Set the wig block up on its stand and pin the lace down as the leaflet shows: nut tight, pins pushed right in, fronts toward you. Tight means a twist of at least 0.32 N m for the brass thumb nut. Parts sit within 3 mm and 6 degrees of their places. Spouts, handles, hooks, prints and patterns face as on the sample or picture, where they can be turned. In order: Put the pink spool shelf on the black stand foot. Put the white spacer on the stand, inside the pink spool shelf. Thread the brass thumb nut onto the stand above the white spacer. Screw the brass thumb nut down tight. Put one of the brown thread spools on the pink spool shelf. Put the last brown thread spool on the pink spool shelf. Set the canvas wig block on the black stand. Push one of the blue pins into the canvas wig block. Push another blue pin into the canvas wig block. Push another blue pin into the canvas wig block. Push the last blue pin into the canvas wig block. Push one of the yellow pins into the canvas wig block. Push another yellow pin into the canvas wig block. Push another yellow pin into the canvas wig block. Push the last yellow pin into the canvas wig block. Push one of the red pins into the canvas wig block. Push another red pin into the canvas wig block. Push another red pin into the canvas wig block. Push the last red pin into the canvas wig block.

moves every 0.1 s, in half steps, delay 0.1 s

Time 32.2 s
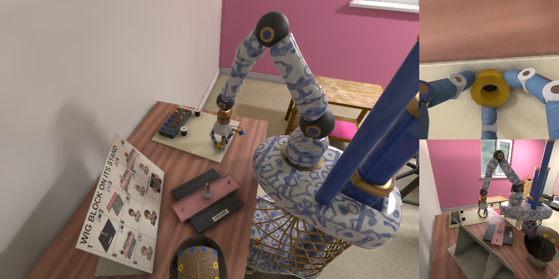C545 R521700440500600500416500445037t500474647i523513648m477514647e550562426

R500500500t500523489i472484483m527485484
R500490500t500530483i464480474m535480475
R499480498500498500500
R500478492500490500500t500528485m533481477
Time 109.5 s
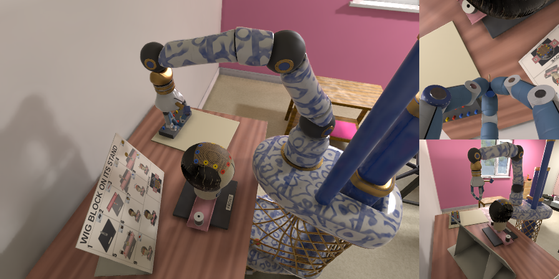C545 R479628394517598505404517477005t500491646i509506646m490506646e549558381

R530452413500494492500
R536462414500494492500
R541472416500494492500
R540480425500496494500
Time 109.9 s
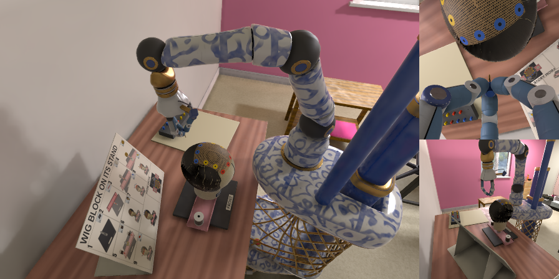C545 R486620378521598506406522473005t500491646i509506646m490506646e553557377

R532490442499496496500
R523500466499498496500
R512506484
R505506494
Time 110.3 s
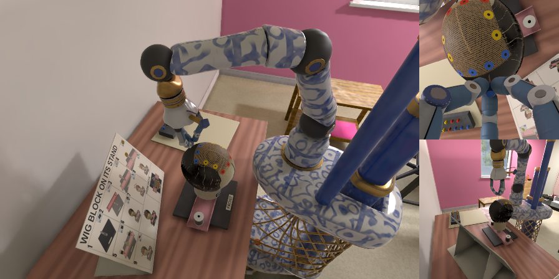C545 R492618367524597507408525471005t500491646i509506646m490506646e558555374

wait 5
R501500502
hold
hold
hold
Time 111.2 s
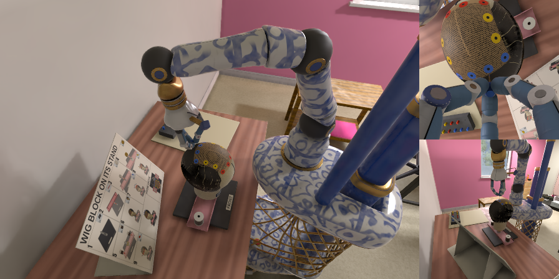C545 R493619367524597507408525471005t500491646i509506646m490506646e558555374

R503504501
R505508503
R507510502499498503500
R507512502
R507512502
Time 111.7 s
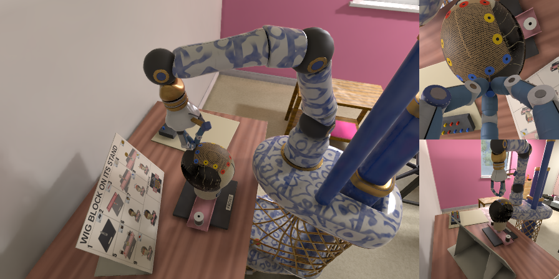C545 R494621367523597507408524470005t500491646i509506646m490506646e560554375

R503510501
hold
hold
hold
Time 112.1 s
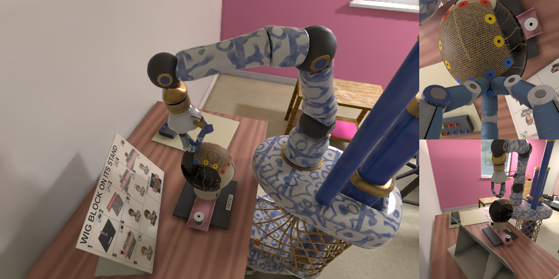C545 R494623367523597507408524470005t500491646i509506646m490506646e560554375

R504502501499502503500t500524483i470483473m530482473
R507504502t500526482i468482472m532481471
R513504507497500505500
R515506508495500506500
R516508510495500506500
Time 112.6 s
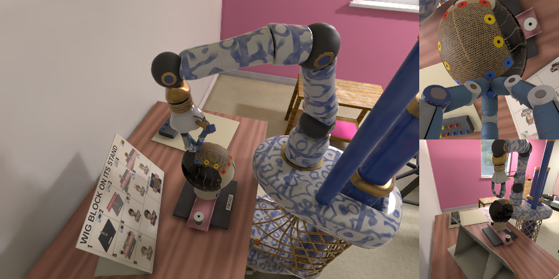C545 R496623368520598505407520470004t500491646i509506645m491506646e564551377

R513512507
R509518503
R505520503
R505522503
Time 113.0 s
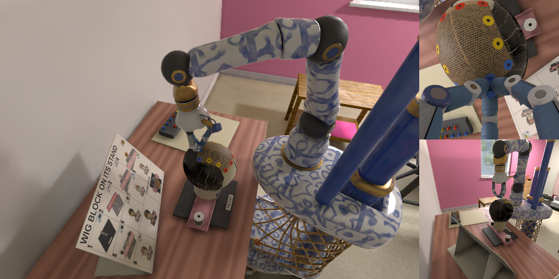C545 R498625369518598503406518470004t500492646i509506645m491506645e566550379

R505522503
R505522503
R507522502
R506520500
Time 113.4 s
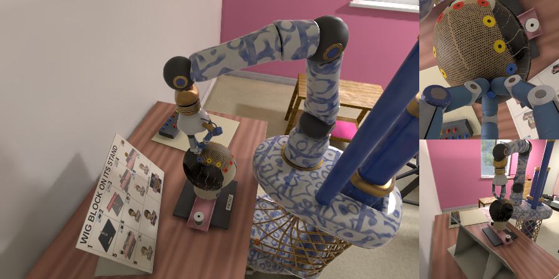C545 R499628369518598503406518470004t500492646i509506645m491506645e566550379

R504520501
R500510500
R495498497
R487498491505500494500e478514477
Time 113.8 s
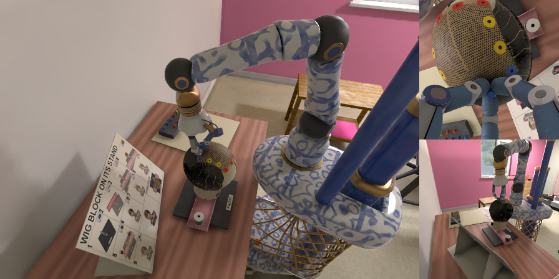C545 R499628369518598503406518470004t500492645i509506645m491506645e566550379

R479500488505500490500
R484500490504500492500
hold
R501498502
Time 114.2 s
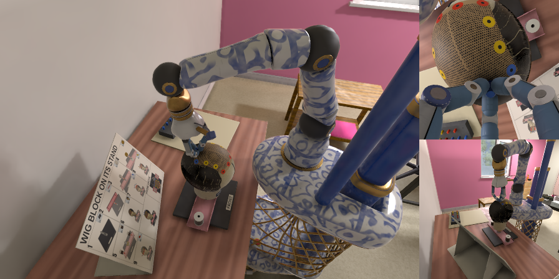C545 R496629367523597506407524471004t500492646i509506645m491506645e561553374

hold
Rt500520487i475485480m525485480
Rt500507496i490494495m509494495
R500498500t500499500i500500501m499500500
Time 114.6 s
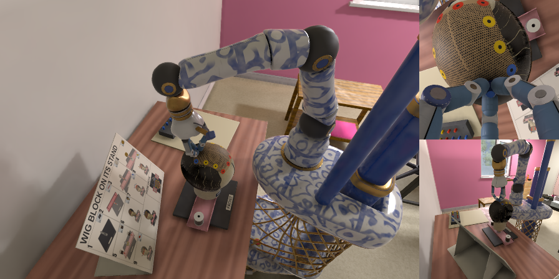C545 R496629367523597506407524471005t500491646i509506646m491506646e561553374

Rt500499500i501501500m499501500
Rt500499499i501501499
Rt500499499i502501499m499501499
Rt500494500i505503500m496502500
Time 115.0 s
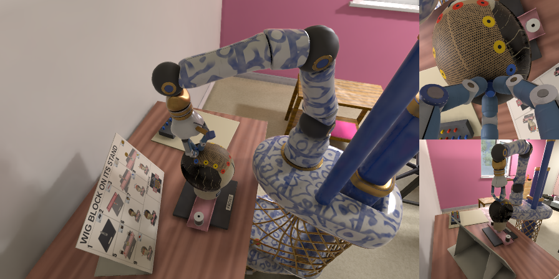C545 R496628367523597506407524471010t500489646i512507646m488508646e561553374

Rt500492500i506503500m494503500
R500498500t500494501i504502501m495502501
R497490499m498500501
R494482500
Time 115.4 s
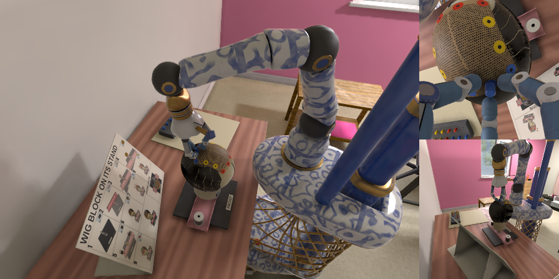C545 R496628367523597506407524471022t500482646i516510646m483510646e561553374

R485484507500498500500
R476488516
R462498533499496503500
R453508550497494503500
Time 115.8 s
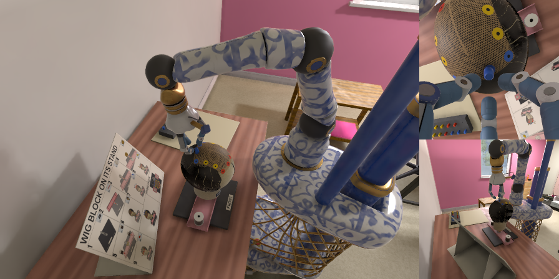C545 R491625370523597506408523470022t500481646i517510647m483509647e559554375

R445520567497494505500
R444528578497494505500
R453536584497492505500t500499500
R461544585497492505500
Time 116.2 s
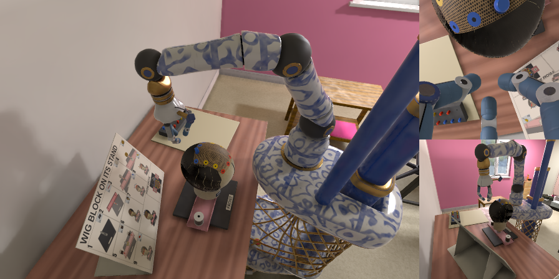C545 R478631387519598504409519464022t500481646i517510647m483509647e547560380

R473550588498492507500e474516523
R481552588498492507500e477512522
R485554586498492507500
R487556588498492507500
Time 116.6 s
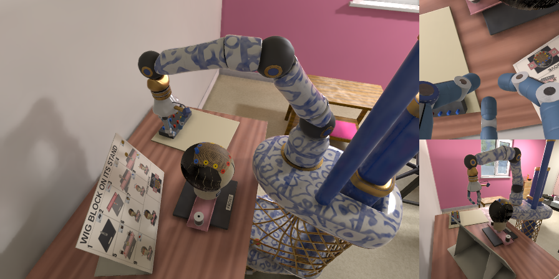C545 R473643406515599503410515458022t500480646i517510647m483509647e541563386

R489558587499492504500
R490556585499494504500
R489558585498494507500
R489556585498492507500
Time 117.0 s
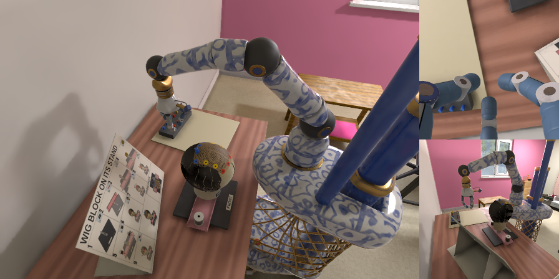C545 R471654423512599502412511454022t500480646i517510647m483509647e537567392

R487556588500492506500
R485556586500492506500
R483554587497492505500
R481554588497492505500
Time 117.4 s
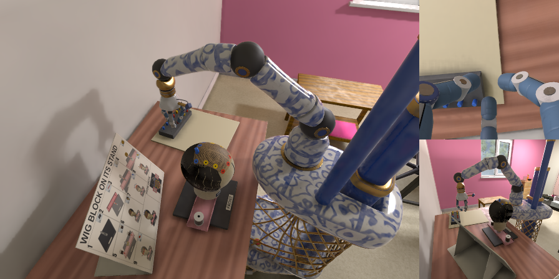C545 R467666442508600501415507448022t500480646i517510647m483509647e530574403

R479554588500492506500e473556554
R477552587500492506500e475562556
R474550585500492506500
R470548585498494507500
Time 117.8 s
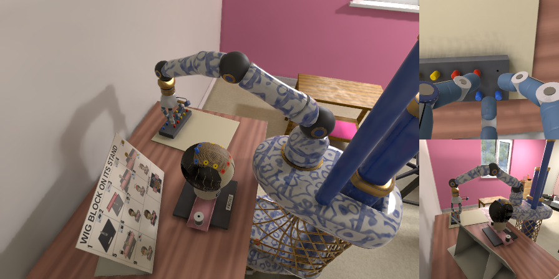C545 R461680463504600500418503443022t500480646i517510647m483509647e523591420

R470542574498494507500
R475536560500494506500
R483532539
R489530520
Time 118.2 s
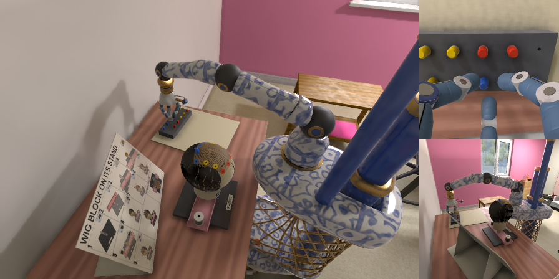C545 R456688476501600499420500440022t500480646i517510647m483509647e521607432

R495526506
R498520501
R500512500
hold
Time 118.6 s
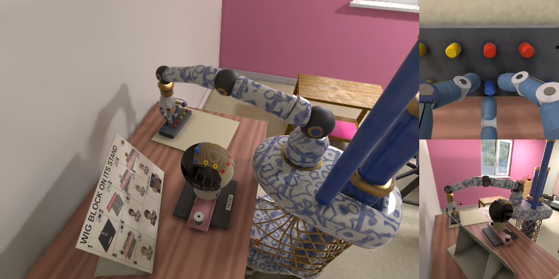C545 R456693477500600499420500440022t500480646i517510647m483509647e521611433

hold
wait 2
R499498498
R499498496
hold
